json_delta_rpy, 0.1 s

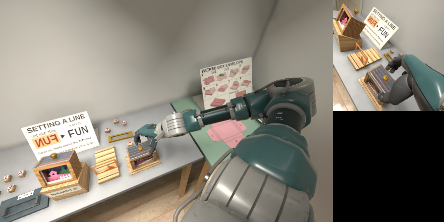R 415 -259 193, 6 24 -97, 99 8 8, 59, tips 15 10 124, 24 84 125, 7 84 125, -10 40 66, -21 39 60. Base. Camera 106 -66 775, 47 -51 -72, -74 -68 0

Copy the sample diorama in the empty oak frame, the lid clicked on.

{"arm": {"position": {"x": -10.9, "y": 3.8, "z": 7.7}}}
